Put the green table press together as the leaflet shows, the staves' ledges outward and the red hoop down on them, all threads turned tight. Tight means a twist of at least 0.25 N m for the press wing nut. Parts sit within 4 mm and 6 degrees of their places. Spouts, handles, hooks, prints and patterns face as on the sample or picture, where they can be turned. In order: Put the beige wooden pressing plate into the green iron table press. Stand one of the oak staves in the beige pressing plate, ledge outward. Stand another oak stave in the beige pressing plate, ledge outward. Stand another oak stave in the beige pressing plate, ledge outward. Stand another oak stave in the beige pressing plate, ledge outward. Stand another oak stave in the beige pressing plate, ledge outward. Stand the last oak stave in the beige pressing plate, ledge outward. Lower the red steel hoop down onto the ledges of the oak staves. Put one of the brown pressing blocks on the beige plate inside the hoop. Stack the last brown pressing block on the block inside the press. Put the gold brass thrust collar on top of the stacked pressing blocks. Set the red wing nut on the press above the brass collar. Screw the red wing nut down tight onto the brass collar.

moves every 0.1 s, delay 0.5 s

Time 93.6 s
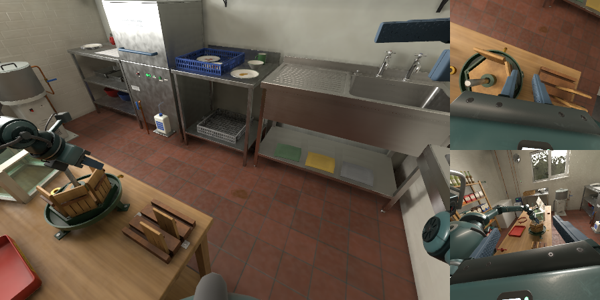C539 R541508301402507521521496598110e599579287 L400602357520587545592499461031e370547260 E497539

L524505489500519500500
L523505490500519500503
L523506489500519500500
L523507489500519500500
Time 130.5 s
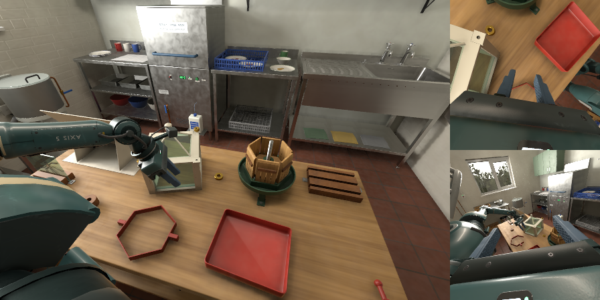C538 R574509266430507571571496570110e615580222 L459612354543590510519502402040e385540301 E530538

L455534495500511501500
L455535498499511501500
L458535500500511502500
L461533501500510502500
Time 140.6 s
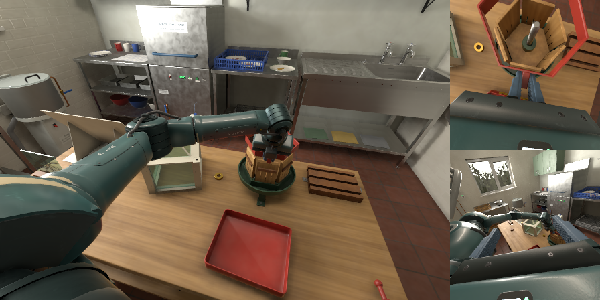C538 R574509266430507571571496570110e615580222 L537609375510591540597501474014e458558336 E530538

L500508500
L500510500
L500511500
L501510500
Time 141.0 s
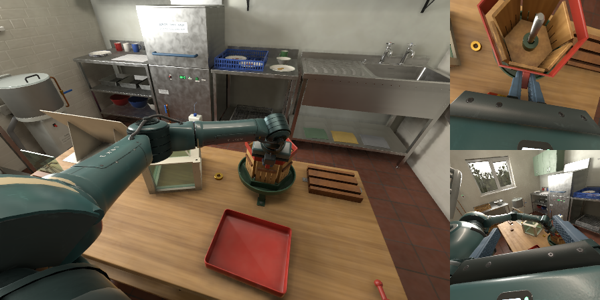C538 R574509266430507571571496570110e615580222 L537614376510591540597501474014e458560336 E530538

L501508500
L500505500
hold
hold
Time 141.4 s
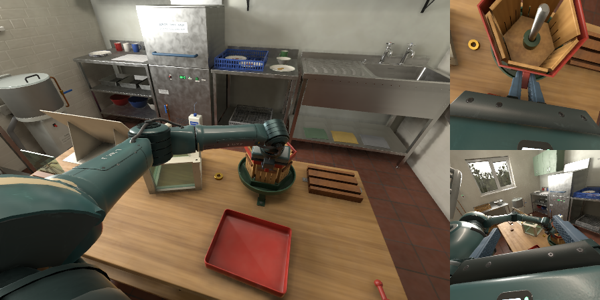C538 R574509266430507571571496570110e615580222 L536618376510591540597501474014e459562335 E530538

hold
L500501499
L499500498
L500500498
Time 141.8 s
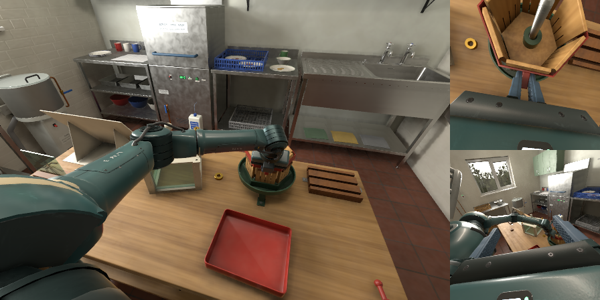C538 R574509266430507571571496570110e615580223 L537621376511591540597500474014e459563335 E530538

hold
hold
L500501500500500501516
hold
hold
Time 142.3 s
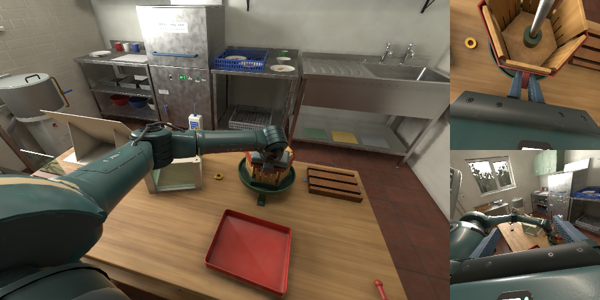C538 R574509266430507571571496570110e615580222 L537621375511591541597500474014e459563335 E530538

hold
hold
hold
hold
hold
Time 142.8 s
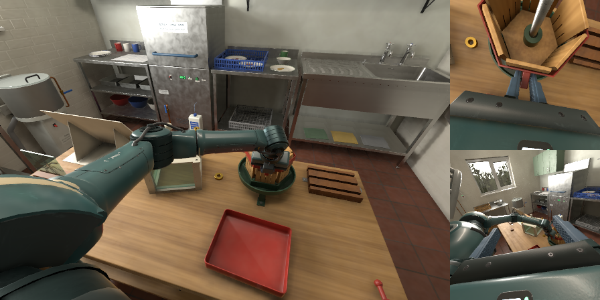C538 R574509266430507571571496570110e615580223 L537622375510591540597501474023e459563335 E530538

L499493497500500500503
L498484494500500500509
L493471491500499499500
L485465489500497500506
L469473487500494500500
L454487487501492500504
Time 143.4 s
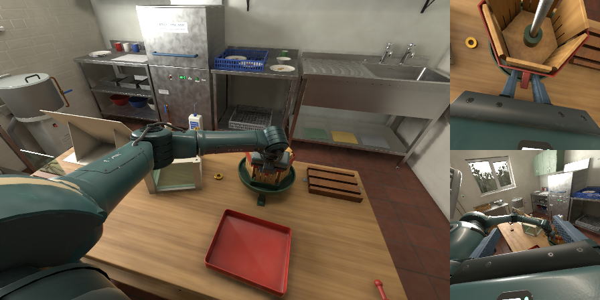C538 R574509266430507571571496570110e615580222 L537622375510591540597501474030e459563335 E530538

L445498487501491500500
L443504486501491500505
L443508485500491501500
L444509485500491501503
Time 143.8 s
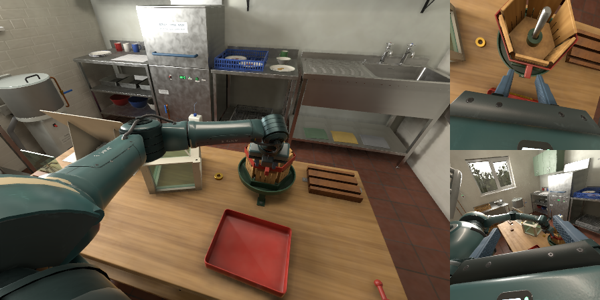C538 R574509266430507571571496570110e615580223 L532610371509591541597501477045e454559336 E530538

L445510485500491501500
L444511485501491500503
L445511485501491500500
L445512485500492501503
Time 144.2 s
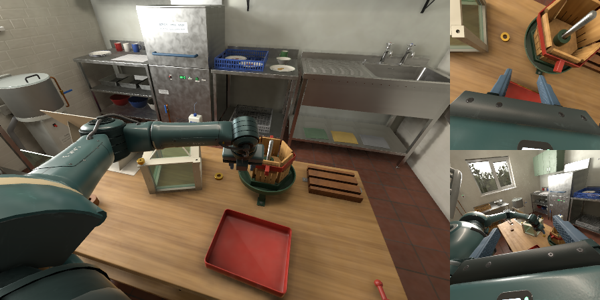C538 R574509266430507571571496570110e615580222 L510609365504590544599501489054e436558335 E530538

L446512485500492501500
L445512486501492500503
L445513488501491500500
L444514490500491501504
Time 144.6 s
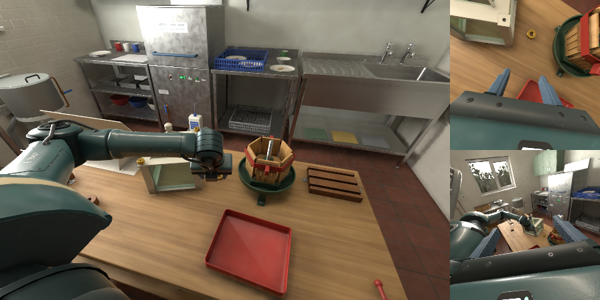C538 R574509266430507571571496570110e615580222 L486613359498589545600501502060e416557328 E530538

L444514493500491501500
L444514494501491500504
L444515496501491500500
L444516499501491500500
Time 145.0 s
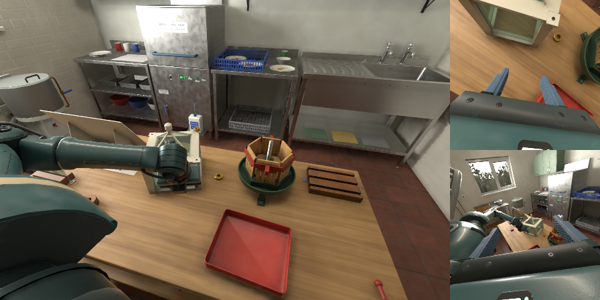C538 R574509266430507571571496570110e615580222 L463618352493589545599501514066e398551316 E530538

L445516502501492500500e489483478
L444516504501491501500e492488482
L445516507501491501500e495490488
L445517508500491500503e498494493
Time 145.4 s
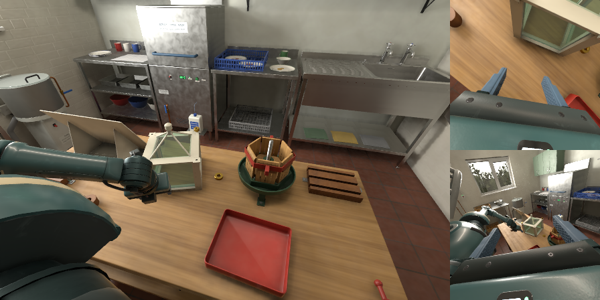C538 R574509266430507571571496570110e615580223 L440623349486588545596501527074e386542303 E530538

L446517511500491500500e498498495
L447518513501491500500
L448518515501492500500
L449518516501492500500
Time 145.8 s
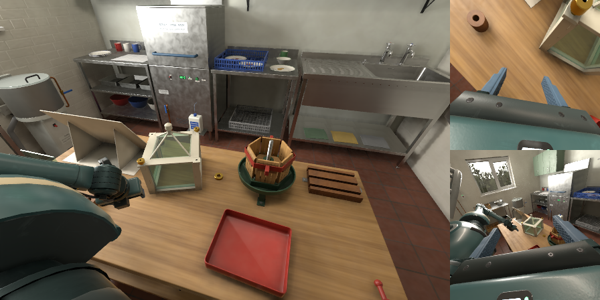C538 R574509266430507571571496570110e615580223 L416630350480588544592501539074e382534293 E530538

L451517519501491501500
L455517519501492501500
L463514517500494500500
L472510514500495500500
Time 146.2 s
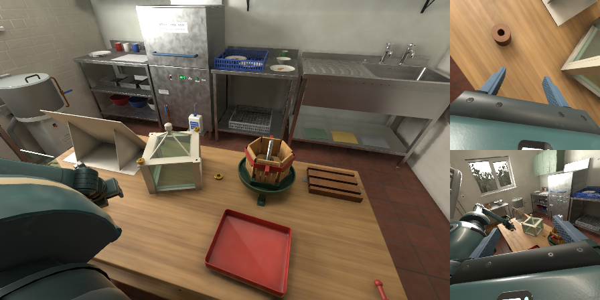C538 R574509266430507571571496570110e615580223 L394638355475587542586501551077e381533291 E530538

L481507510501496500500
L488505506
L492502504500499501500
L496501502
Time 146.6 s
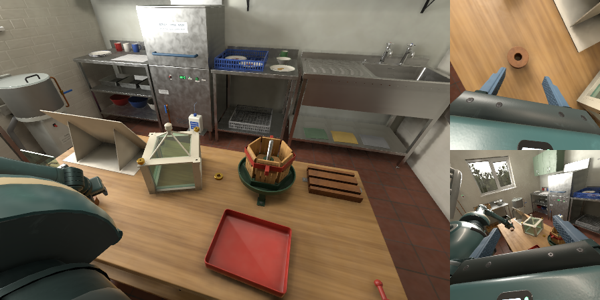C538 R574509266430507571571496570110e615580222 L374645363470587539580500560077e383537296 E530538

hold
hold
L500500500
hold
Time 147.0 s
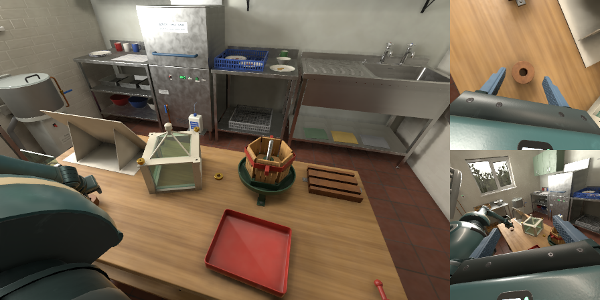C538 R574509266430507571571496570110e615580222 L366648367468587538577500564077e384541300 E530538

L500501500
L499506501
L497511502500500500494
L496516504
L496518504500500500490
L497517503
L497514502
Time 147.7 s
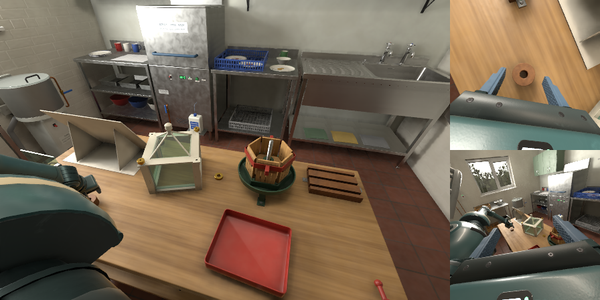C538 R574509266430507571571496570110e615580222 L366648367468587538577501564077e385541300 E530538

L498508502
L500503501
hold
L501500500500500499476
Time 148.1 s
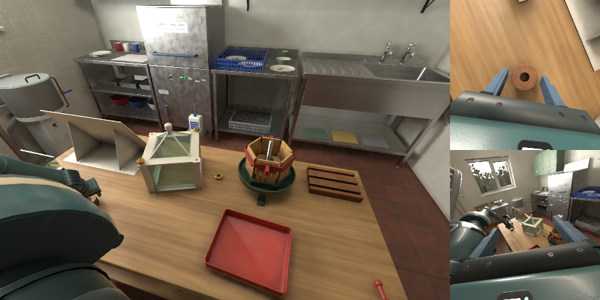C538 R574509266430507571571496570110e615580222 L364654368468587538577500564066e387546304 E530538

hold
hold
hold
hold
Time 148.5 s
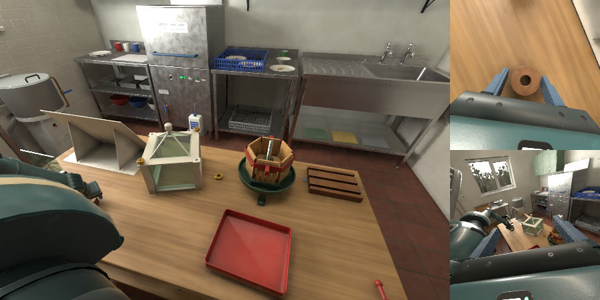C538 R574509266430507571571496570110e615580222 L363658369468587538577501564066e389549306 E530538

hold
hold
hold
L500492500
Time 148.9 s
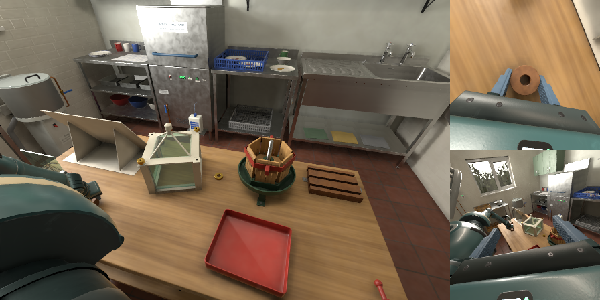C538 R574509266430507571571496570110e615580222 L363658369468587538577500564052e389549306 E530538

L501483499
L510473496501502500500
L521466493500504500500
L530462491500506500500
L536462490500508500500
L540463490500509500500
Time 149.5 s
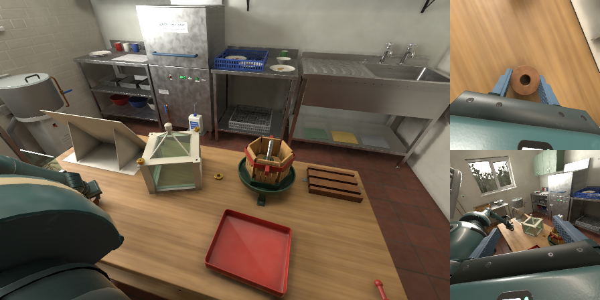C538 R574509266430507571571496570110e615580222 L363656369468587538577500564051e388549305 E530538

L541463491500509500500
L543464492500509500500e494487481
L544465493500509500500
L544466494500509500500
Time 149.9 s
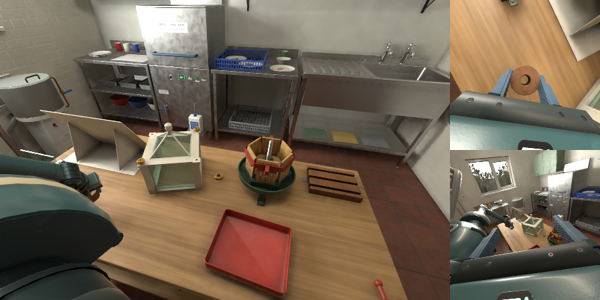C538 R574509266430507571571496570110e615580223 L373642366471587540581500559051e383538298 E530538

L546467496500509500500
L547468497500509500500
L548469498500509500500
L549471500500510499500
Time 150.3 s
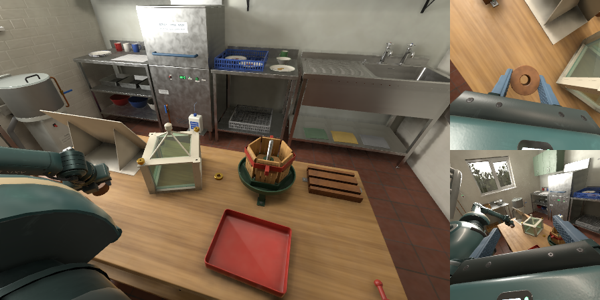C538 R574509266430507571571496570110e615580223 L391626362476586544588500548051e380529289 E530538

L550473502499510499500
L551475504499509500500
L552477506500509500500
L553479507500510500500
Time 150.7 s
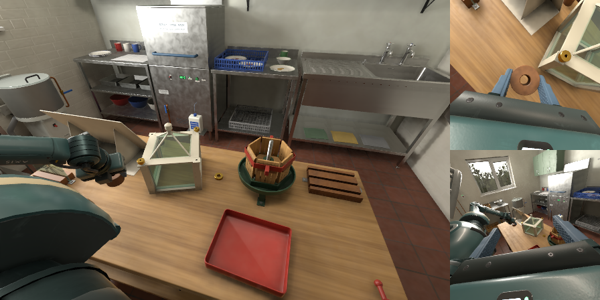C538 R574509266430507571571496570110e615580222 L410612360482586547593500536051e379527285 E530538

L553481509500510500500
L553484511500509500500
L554486513500509499500
L554488515500509499500
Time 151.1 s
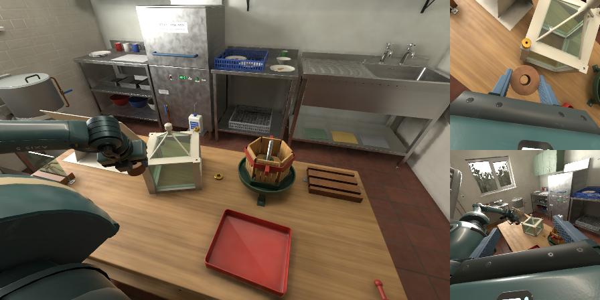C538 R574509266430507571571496570110e615580223 L431601361488587548597500523051e380530290 E530538

L554491517501509500500
L554494519501509500500e540518536
L554496520501509500500e541515532
L553498521500509500500
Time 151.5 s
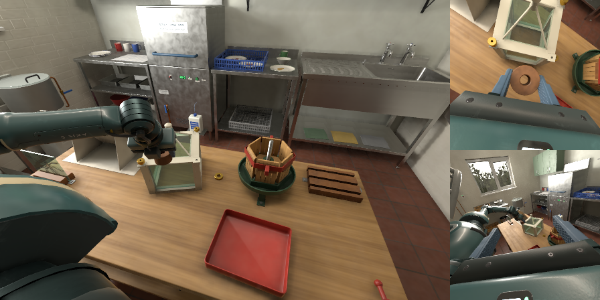C538 R574509266430507571571496570110e615580222 L454594365495587549600500509051e387540304 E530538

L552500522500508500500
L552500523500508500500
L552501522501509499500
L552502522501509499500
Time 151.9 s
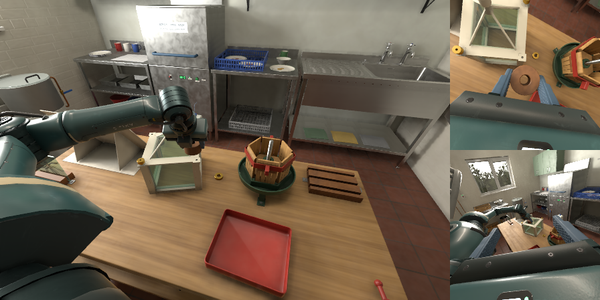C538 R574509266430507571571496570110e615579222 L476590373502587550600500495051e402550320 E530538

L552502522501508500500
L553502522500508500500
L552503522500509499500
L552506521501509499500
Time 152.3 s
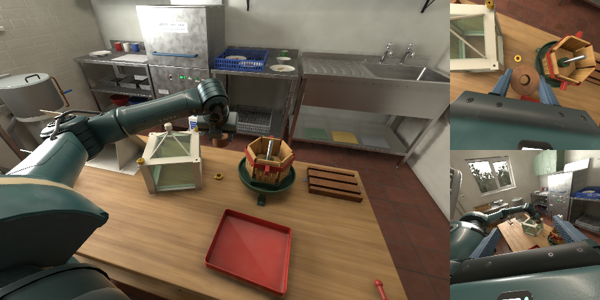C538 R574509266430507571571496570110e615579222 L498590382508587549599500483051e422555331 E530538

L550507520501509499500
L543509517501507500500
L533509513501506500500
L519508508
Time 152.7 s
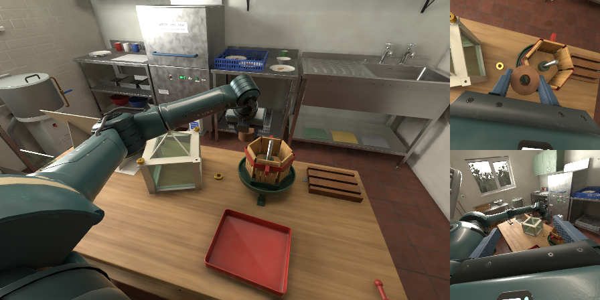C538 R574509266430507571571496570110e615579222 L521591391514587547596500471051e442556337 E530538

L508505504500502499500
L502503502
hold
L501500500
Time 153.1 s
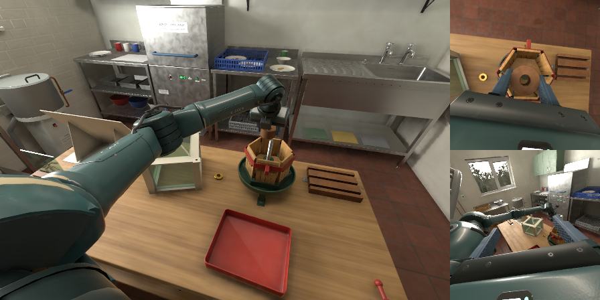C538 R574509266430507571571496570110e615579222 L540594399519587545592500461051e463555336 E530538

hold
hold
hold
L499505501
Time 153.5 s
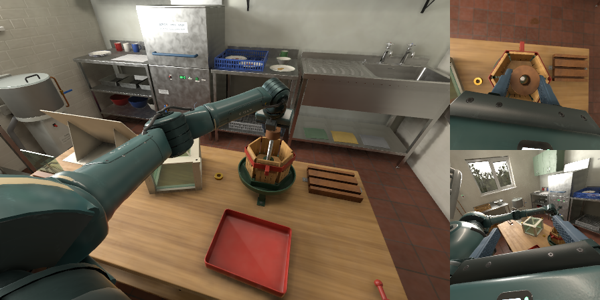C538 R574509266430507571571496570110e615579222 L544596400521587545591500458051e470555335 E530538

L499511501
L499514501
L500512501
L500512500
L500514500
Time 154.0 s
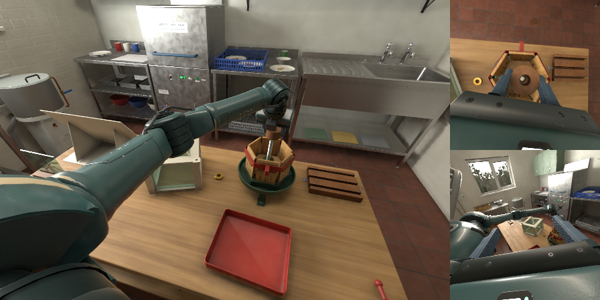C538 R574509266430507571571496570110e615579222 L544596400521587545591500458051e470555335 E530538

L500521500
L500528500
L499533500
L500532500
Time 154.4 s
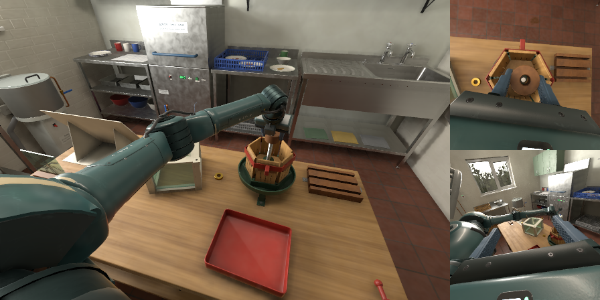C538 R574509266430507571571496570110e615579222 L544601401521587545591500458051e470557335 E530538

L500529500
L500524500
L500518500
L500513499
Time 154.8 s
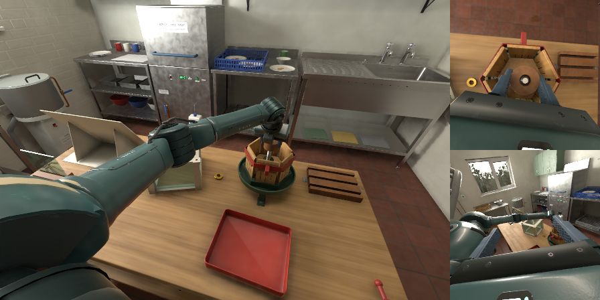C538 R574509266430507571571496570110e615579222 L544611401521587545591500458051e471561334 E530538

L500507499
hold
hold
hold
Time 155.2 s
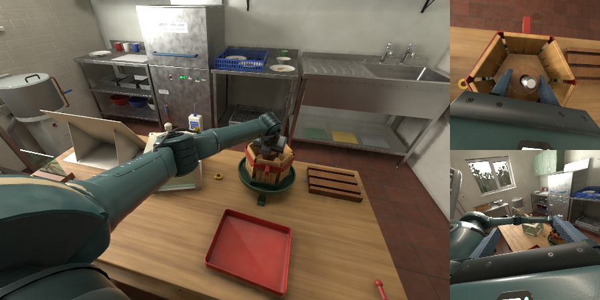C538 R574509266430507571571496570110e615579222 L544623401521587545591500458051e473565332 E530538

L500502500499500500518
hold
hold
hold
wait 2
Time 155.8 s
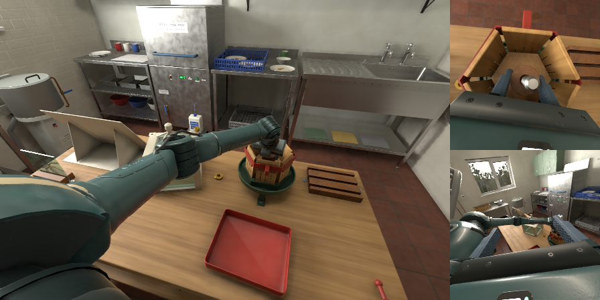C538 R574509266430507571571496570110e615580223 L544625401521587545591500458051e473567331 E530538

hold
hold
L498493497
L496486493501500500503
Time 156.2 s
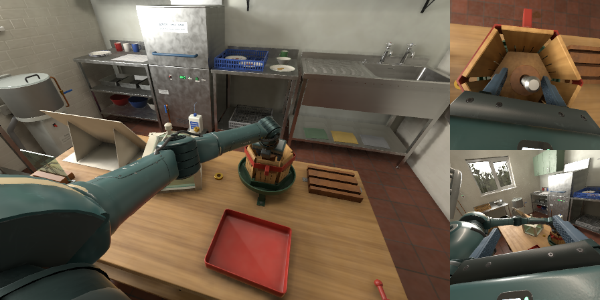C538 R574509266430507571571496570110e615580223 L544625400521587544591499458069e474567331 E530538

L493474488
L491465483500500500504
L489457480500500500500
L486456477
L476468474
L464483470
